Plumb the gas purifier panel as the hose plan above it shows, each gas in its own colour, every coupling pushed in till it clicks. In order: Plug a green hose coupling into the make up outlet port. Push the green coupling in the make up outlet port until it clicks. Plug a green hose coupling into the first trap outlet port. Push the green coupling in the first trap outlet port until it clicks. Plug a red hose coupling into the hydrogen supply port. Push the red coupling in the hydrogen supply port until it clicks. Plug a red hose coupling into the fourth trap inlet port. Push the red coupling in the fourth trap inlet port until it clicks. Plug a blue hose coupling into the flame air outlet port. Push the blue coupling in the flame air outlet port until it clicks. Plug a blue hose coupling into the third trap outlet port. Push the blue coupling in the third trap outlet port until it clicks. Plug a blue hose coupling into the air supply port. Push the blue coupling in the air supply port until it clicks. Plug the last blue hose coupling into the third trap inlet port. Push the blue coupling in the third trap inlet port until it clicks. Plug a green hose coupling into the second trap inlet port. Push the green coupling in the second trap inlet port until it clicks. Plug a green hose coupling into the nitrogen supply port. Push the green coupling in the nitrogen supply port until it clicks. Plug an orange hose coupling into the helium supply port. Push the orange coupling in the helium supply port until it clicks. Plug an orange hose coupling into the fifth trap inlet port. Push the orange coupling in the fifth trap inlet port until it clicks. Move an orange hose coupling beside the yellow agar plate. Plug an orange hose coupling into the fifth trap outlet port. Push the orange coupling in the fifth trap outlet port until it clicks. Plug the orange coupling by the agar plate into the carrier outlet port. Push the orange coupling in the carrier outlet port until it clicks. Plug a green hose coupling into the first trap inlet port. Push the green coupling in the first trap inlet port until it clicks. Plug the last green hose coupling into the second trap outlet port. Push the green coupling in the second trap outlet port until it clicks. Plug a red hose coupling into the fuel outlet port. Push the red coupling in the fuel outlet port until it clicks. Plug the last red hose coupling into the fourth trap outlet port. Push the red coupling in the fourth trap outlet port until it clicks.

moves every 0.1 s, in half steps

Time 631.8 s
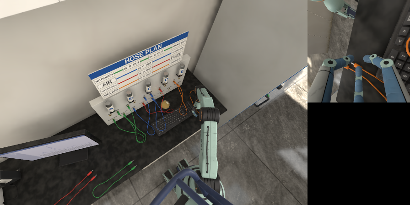C562 R603787371514584448477554581028t500478647i519511646m481511647e583690330

R548506506482470488500
R548506506480470488500
R542510504480472490500
R534512502482478490500
R524514498486486492500
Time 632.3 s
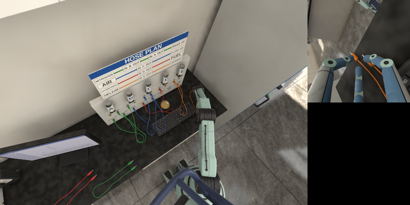C562 R616789372537571440464570561028t500478647i519511646m481511647e583702334

R516514494490490496500
R508510494494496498500
R502506496
R500504498
R500502498498498500500
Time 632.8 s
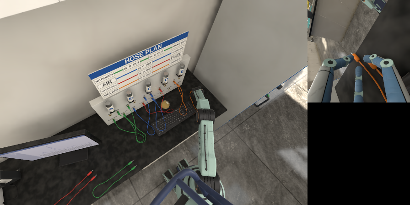C562 R618791371539568439463573558028t500478647i519511646m481511647e583706335

hold
R500500500500500500500
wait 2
R518506490
R538512482
R546512478
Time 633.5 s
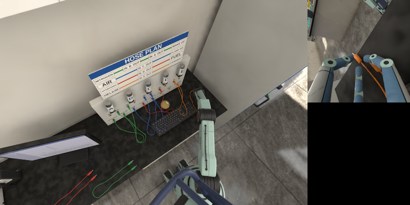C562 R622793369540568438463573557028t500478647i519511646m481511647e585705335

R542512480
R524516488
R508520496
R502518500
R502514502
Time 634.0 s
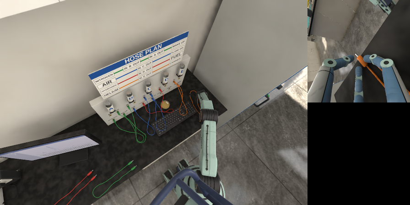C562 R628797366540568438463573557028t500478647i519511646m481511647e588706334

R506510504500496500500
R510508506500492500500
R512506508502490500500i500501501
R514506510502490500500i499503501
R514504508500492498500i499504501
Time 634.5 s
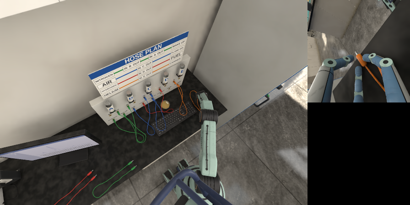C562 R631799368543569442459573555026t500478647i520508647m482510646e588707335

R508504506500492498500t500501499i498503500m500501500
R502508504t500505498i494500498m503499499
R498510502t500508497i490497496m508497497
R496510500t500510496i487496494m511495495
R496508500t500508497i488498495m511496495
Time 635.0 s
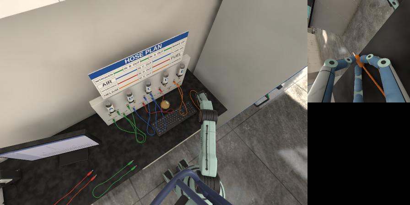C562 R631800369546569443457573553013t500486644i514503643m487506644e588708335

R498508500t500506498i490500496m509497496
R500508500t500503499i491501497
R500510500
hold
R500510500i491503498
